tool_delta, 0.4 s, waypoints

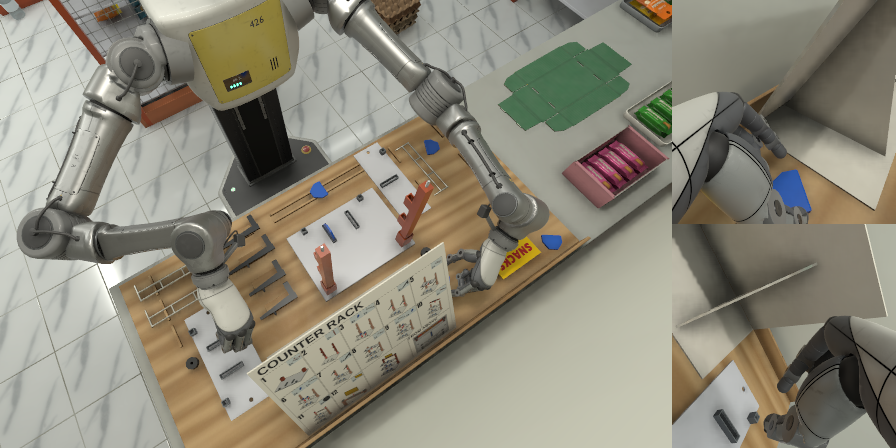R -228 764 65, -28 86 -42, 68 -13 -72, 13, tips 15 30 134, 17 72 136, 7 47 80, -11 43 71. L 254 870 217, -60 80 4, 4 -1 100, 35, tips 13 -15 134, 16 -86 136, 7 -47 80, -11 -43 71. Base. Camera 1701, -2 92 38, 100 2 0

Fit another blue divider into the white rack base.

R500500500500500500499t500499500i500500500m500500500r500500500 L489498520499500499499t500500500m500500501r500500499 B500500500
